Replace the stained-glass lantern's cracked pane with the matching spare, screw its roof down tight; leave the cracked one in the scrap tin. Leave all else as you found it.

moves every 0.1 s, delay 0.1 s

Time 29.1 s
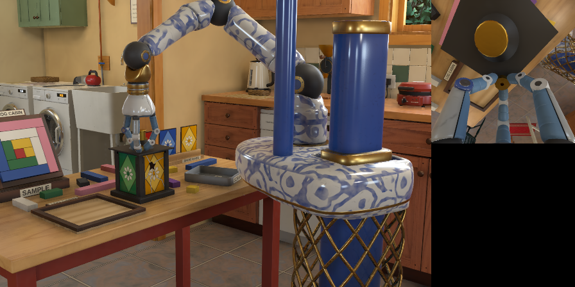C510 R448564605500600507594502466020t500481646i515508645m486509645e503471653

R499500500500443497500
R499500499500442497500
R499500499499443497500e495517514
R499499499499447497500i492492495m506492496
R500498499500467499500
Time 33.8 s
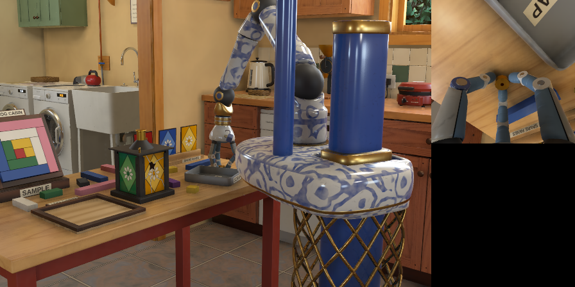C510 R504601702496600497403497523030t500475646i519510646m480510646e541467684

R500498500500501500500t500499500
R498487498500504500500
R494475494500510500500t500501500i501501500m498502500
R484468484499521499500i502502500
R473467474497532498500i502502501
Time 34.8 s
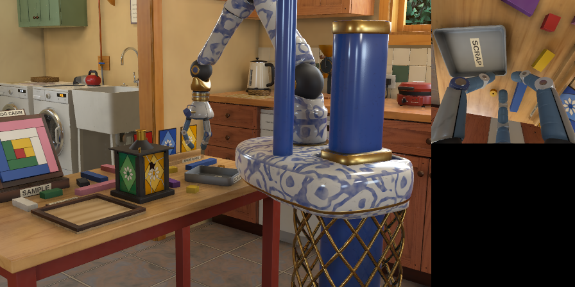C510 R482575679498600495456504590034t500475646i522512647m478512646e531451658

R465474465498537497500
R464474464498538497500
R463475464497538497500
R463475464498538497500
R464476464498537497500
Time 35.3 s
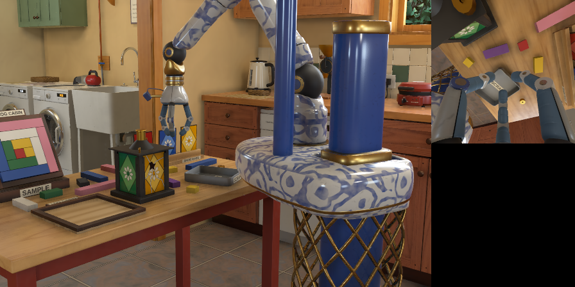C510 R462560659500600492526508596034t500475646i522512647m478512646e524449643

R465476464498537497500e488503485
R465477465498536496500
R470481471499531496500
R477486478499523498500
R488492488499513499500
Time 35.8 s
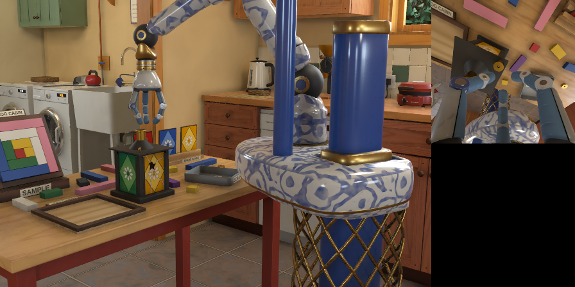C510 R446549641501599490576506564034t500475646i522512647m478512646e517451635

hold
hold
hold
hold
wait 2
R500507500500512499500
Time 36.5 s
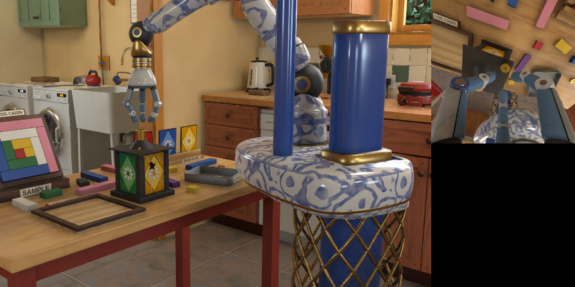C510 R445549640501599489579506561034t500475646i522512647m478512646e517452635

R500515500500525498500
R500520500500533497500
R501521500501537496500
R501520500501534496500
R500517500500527498500t500502500i498499500m501499500
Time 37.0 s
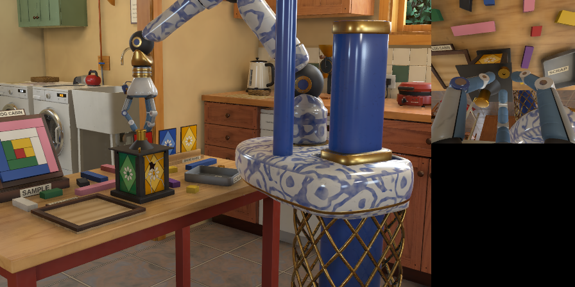C510 R445558640502599490599500512034t500475646i522512647m478512646e512455632

R500515501500515499500t500504500i496498500m503498500
R501513501i496498500
R501507499t500504501i496498500m503498501
R500502499t500504501i496498500m503498501
Rt500499500m504498500
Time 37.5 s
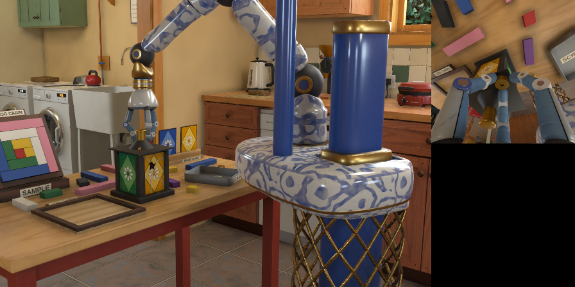C510 R445564640501599489600498493026t500479647i518510647m481510647e510456631

Rt500503498i496498498m503498498
Rt500506497i493495496m507497496
Rt500509496i490494494m509495495
R500499500500496501500
R500499500500477503500t500505497i493496496m505497497
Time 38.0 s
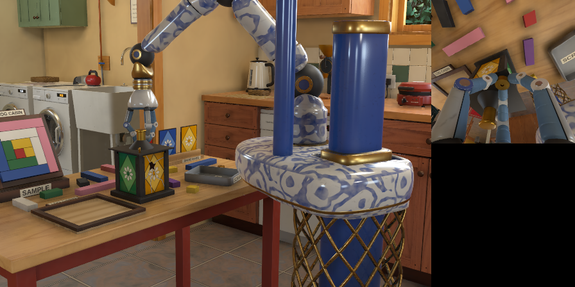C510 R445565640501599490600498494021t500481646i516509646m484509646e510456631

R501499500500456504500t500505498i493495496
R500499500500447505500i494492496
R499499500499445506500i496489496m504499498
R499499500499444506500t500508497i494489496m506497497
R499499500499445506500i494487496m507496497
